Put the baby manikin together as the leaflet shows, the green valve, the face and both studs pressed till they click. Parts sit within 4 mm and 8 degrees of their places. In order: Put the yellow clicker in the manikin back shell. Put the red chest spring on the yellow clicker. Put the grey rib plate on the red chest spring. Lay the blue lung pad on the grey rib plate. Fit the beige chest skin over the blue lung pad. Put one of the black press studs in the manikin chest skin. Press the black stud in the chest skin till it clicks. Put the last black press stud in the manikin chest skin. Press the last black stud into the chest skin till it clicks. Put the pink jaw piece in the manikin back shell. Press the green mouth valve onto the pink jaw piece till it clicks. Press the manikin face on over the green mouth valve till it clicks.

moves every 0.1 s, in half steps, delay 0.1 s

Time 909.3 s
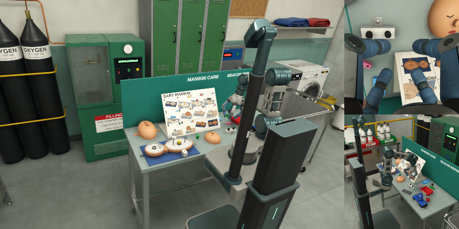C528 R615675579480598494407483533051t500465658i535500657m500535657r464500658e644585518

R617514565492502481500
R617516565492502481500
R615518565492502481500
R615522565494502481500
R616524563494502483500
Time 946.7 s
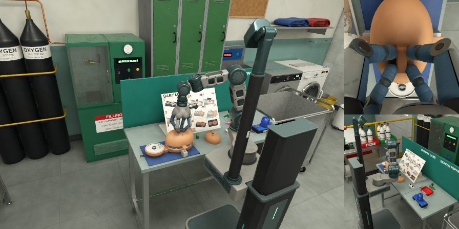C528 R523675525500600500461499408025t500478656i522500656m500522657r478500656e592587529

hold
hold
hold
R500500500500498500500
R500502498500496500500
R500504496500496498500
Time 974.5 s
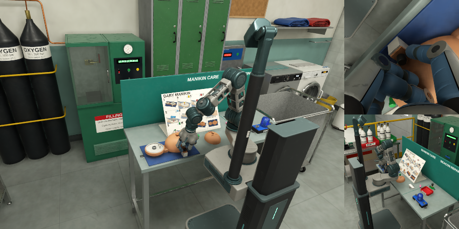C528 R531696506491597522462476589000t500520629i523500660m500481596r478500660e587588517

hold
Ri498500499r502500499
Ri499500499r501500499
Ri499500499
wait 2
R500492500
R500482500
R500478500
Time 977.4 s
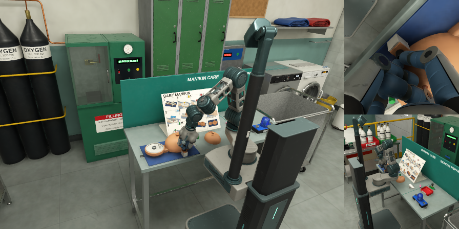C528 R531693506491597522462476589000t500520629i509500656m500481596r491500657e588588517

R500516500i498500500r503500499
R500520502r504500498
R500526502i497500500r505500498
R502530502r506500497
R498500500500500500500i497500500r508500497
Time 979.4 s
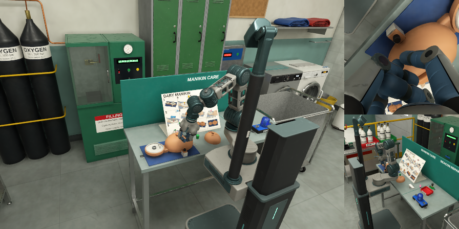C528 R531680506491597522461476589000t500521629i509500656m500481596r492500657e593585521

hold
R513504509500498500500
R528506519500496498500
R553508538498492496500
R573510558498486496500
R592510580497480494500
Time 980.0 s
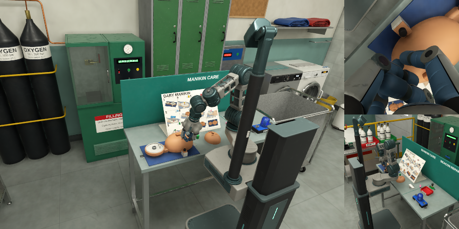C528 R537681510492597521458477588000t500521629i509500656m500481596r492500657e599585524

R600510593497476492500
R600510599495474493500e620502514
R599508601495472491500e614502480
R597506603495468491500e595500450
R593508606495466491500e565498440
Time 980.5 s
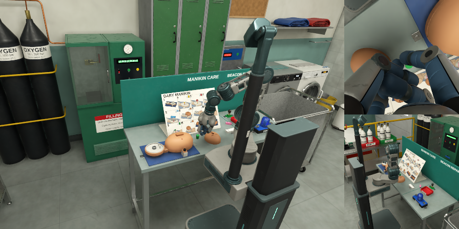C528 R563684534493598516439483577000t500521629i509500656m500481596r492500657e630584529

R591508608495466493500e534498446
R590508610495466493500
R590508610495466493500
R588508610495466493500
R588510612495466495500
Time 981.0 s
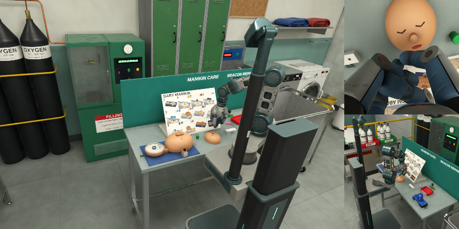C528 R590686566496600507415493552000t500521629i509500656m500481596r492500657e637584519

R588510612495468495500
R586514613497470494500
R582516611497474494500
R575520602498478496500
R561522587498482496500
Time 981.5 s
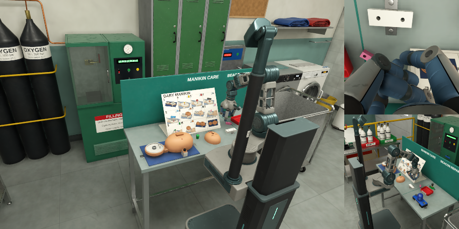C528 R612689592498600502405498530000t500521629i509500656m500481596r492500657e635587533

R539524560500488498500
R518522534502494498500
R506512513
Re502506502
hold
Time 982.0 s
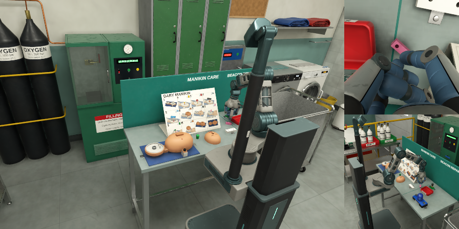C528 R622695606499600500402500521000t500521629i509500656m500481596r492500657e635591546

hold
R496500500500498500500
hold
R500500500500500500500
Ri510500501r490500501
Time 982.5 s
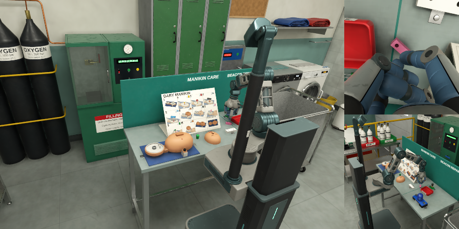C528 R622695606500600500402500520000t500521629i509500656m500481596r492500657e635592545

Ri510500500r490500500
Ri510500501r490500500
Ri509500501r490500501
Rr493500501
hold
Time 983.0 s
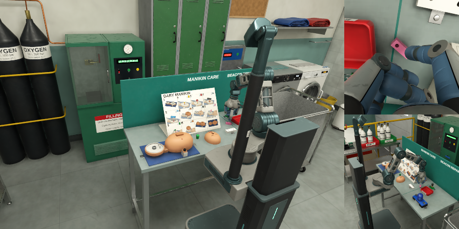C528 R622695606500600500402500520000t500521629i522500657m500481596r479500658e635592545

Rr498500500
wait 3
R500508500
R498520500
R498534500
R500544500
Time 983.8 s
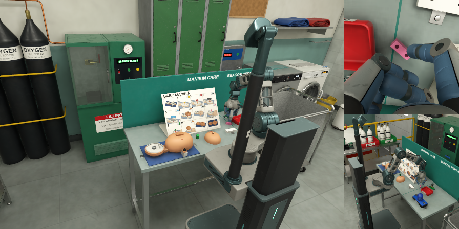C528 R622697606500600500402500520000t500521629i524500658m500481596r476500658e635592546

R500538500
R500526500
R500512500
hold
hold
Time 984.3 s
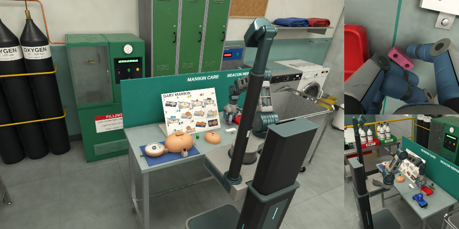C528 R621705606500600500402500520000t500521629i524500658m500481596r476500658e634595550

hold
Ri490500500r510500500
hold
Ri489500499r511500499
Ri488500497r513500497
Ri485500495r515500495
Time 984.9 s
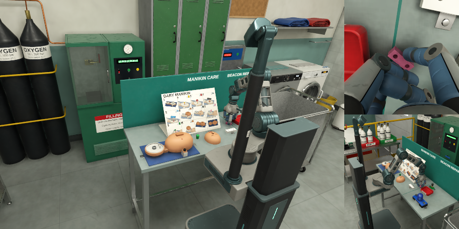C528 R622705606500600500402500520000t500521629i516500658m500481596r484500658e634595550

Ri484500494r516500494
Ri484500493r516500493
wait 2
R500490500
R498474498
R494450497500502500500
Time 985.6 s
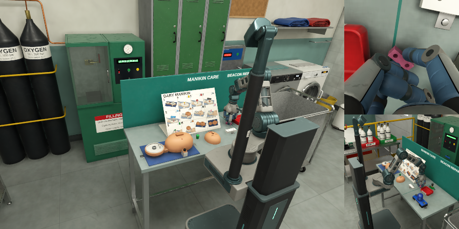C528 R622704606500600500402500520000t500521629i515500660m500481596r485500660e634594550

R487428491500506500500
R467412476500512500500
R445406458500514500500
R423414443498516498500
R407430433498518498500
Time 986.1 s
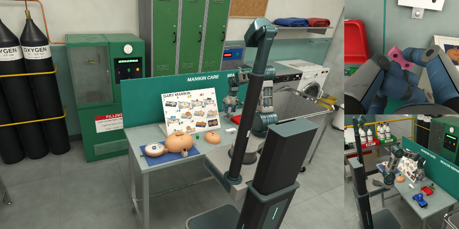C528 R615684601500600501404499528000t500521629i515500660m500481596r485500660e634588538

R399446428498520500500
R394458422498522500500
R392468418498524500500
R390474419498524500500
R390480419498524500500
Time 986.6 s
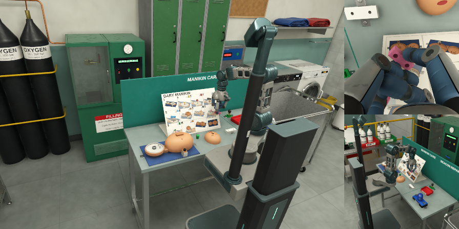C528 R588670582501600501411500546000t500521629i515500660m500481596r485500660e631584526

R390484419498524502500
R388490419498526502500
R389494417498526500500
R387496417498526500500
R388498419498524502500
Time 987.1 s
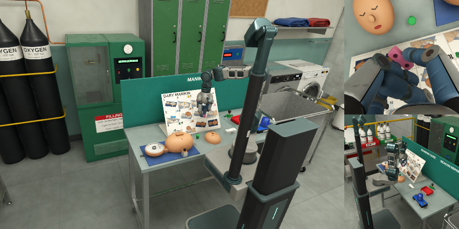C528 R559666560501600501424500565000t500521629i515500660m500481596r485500660e621584528

R390504419498524502500e421510513
R390506419498524500500e412514507
R392510418498524500500e405514501
R390514419500522502500e402514490
R390520421500522502500e399522484
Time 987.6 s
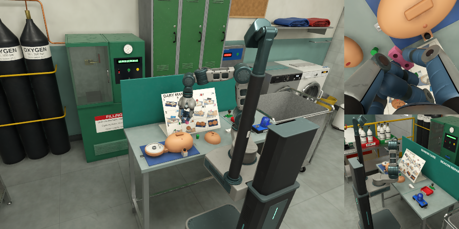C528 R529667538501600500440501580000t500521629i515500660m500481596r485500660e598586531

R392526420500520502500
R394536422498518502500
R399548428498518502500
R421560443500514502500
R445568460500510502500
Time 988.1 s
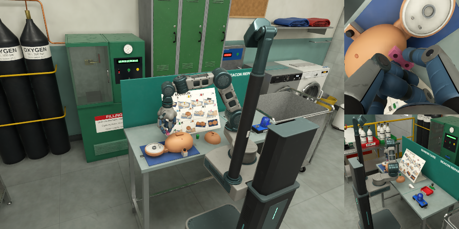C528 R498677516501600500457501590000t500521629i515500660m500481596r485500660e565595524

R472558481500506502500
R489542495500504502500
R500520502
R502506502
hold
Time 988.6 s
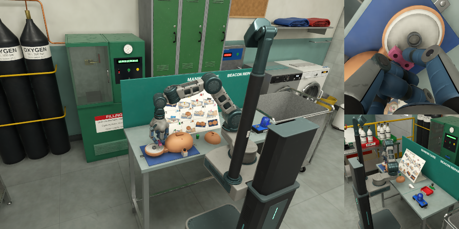C528 R493688512501600501461500592000t500521629i515500660m500481596r485500660e559598522

hold
hold
R500502500500498502500
R498504500
R500506500
R500508500
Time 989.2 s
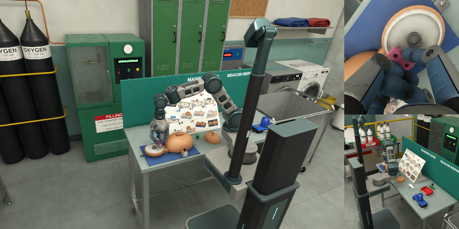C528 R492688512500600501460499592000t500521629i515500660m500481596r485500660e560598522

R500510500
R500510500
R500510500
R500510500
R500510500
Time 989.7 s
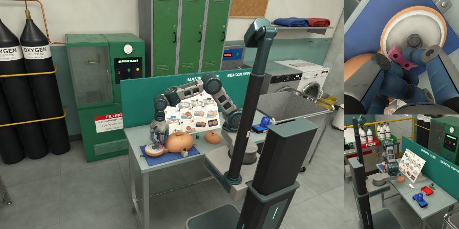C528 R492691512500600501460499592000t500521629i515500660m500481596r485500660e559599522

R500510500
hold
hold
hold
Ri504500500r496500500
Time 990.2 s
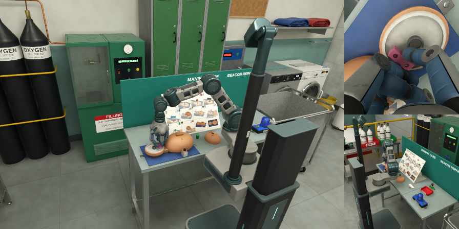C528 R492693512500600501460499592000t500521629i515500660m500481596r485500660e559600522

Ri506500500r494500500
Ri507500500r493500500
Ri507500501r497500500
R500502500i506500502r501500500
Ri505500504r504500500
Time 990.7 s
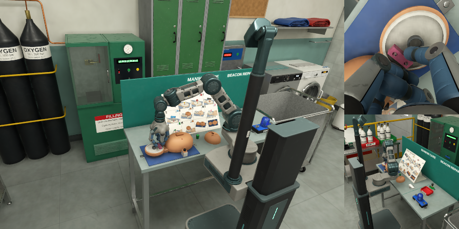C528 R492693512500600501461499592000t500521629i518500658m500481596r479500660e559600522

Ri500500503
R500502500i497500502
Ri499500502
Ri501500502
Ri504500501
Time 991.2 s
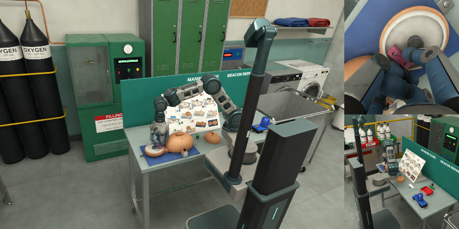C528 R492692512500600501460499592000t500521629i515500661m500481596r483500660e559600522

Ri506500500
R500500500i510500500
R500490500i510500500
R500478500i509500500
R500462500i504500500
R500452500i497500499r499500499
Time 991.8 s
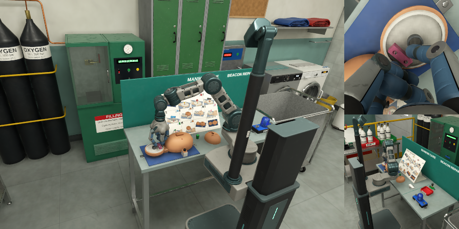C528 R492690512500600501460499592000t500521629i524500660m500481596r483500660e559599522

R500458500i496500498r498500498
R500470500i496500498
R500486500r498500499
hold
hold
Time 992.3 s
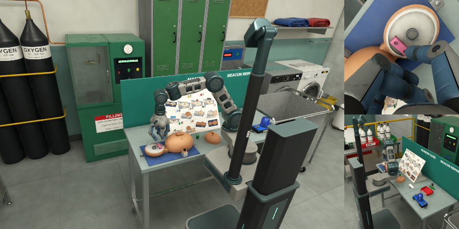C528 R492681512500600501460499592000t500521629i520500658m500481596r481500658e562596522

R504486503500498500500t500493508i504500500m500507532r496500500
R515472510500496500500t500459526i507500499m500543560r493500499
R542462527500492500500t500460524i506500500
R570460546500488500500t500469514
R594464563498482500500t500488504m500532522r498500500
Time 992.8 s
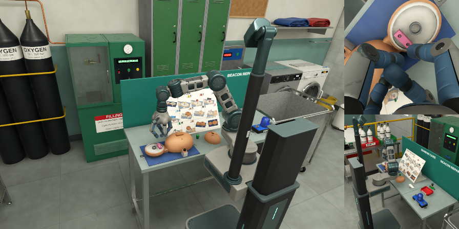C528 R496677515500600501458499591000t500485654i525500657m500494635r475500657e567594524

R610474573498478500500
R616486577500474500500
R618494578500472498500t500499500m500503501
R616506579500472498500
R614518577500472498500
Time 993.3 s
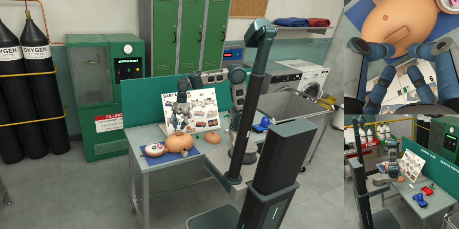C528 R525671533498600500440499580033t500474658i526500658m500526657r474500657e596586530

R610534573502474498500
R603552568502476498500
R579570551500480498500
R550578534500486498500
R524564517502492500500
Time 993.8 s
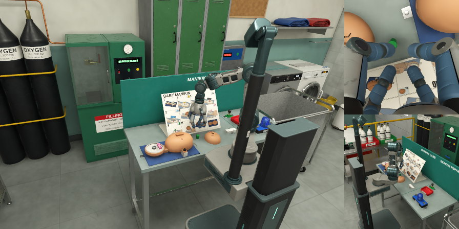C528 R552682551499600499423500564035t500473658i526500658m500527657r473500657e614585531

R509542507502496500500
R502520502500498500500
R500506500
hold
hold
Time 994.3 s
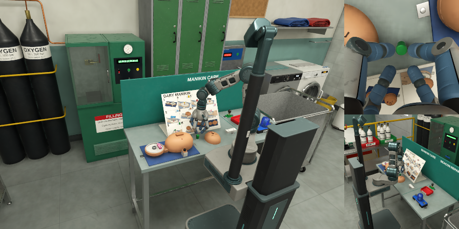C528 R556692554500600499420500560035t500473658i526500658m500527657r473500657e611585532

R500510500
R500520500
R500534500502500500500
R500542498
R500538498
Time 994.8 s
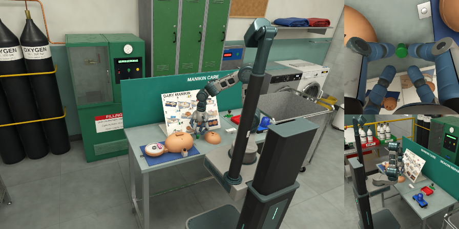C528 R556696554500600500420500560035t500473658i526500658m500527657r473500657e609586533

R500526500
Re496512500
R500504500
hold
R500500500
